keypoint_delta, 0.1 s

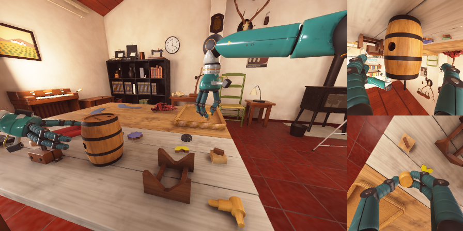R 138 127 449, 1 100 2, -86 1 -50, 21, tips 0 -19 144, 12 19 146, -12 20 146. L -338 169 358, 81 40 43, -47 0 88, 126, tips 0 86 139, 12 -84 140, -12 -84 140. Base. Camera 296, 0 30 96, 100 0 0

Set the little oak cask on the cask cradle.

R500500500487501493513500508t500529485i500477490m500473487 L523514510501502498499503497t500499500i500500500m500500500 B500500500
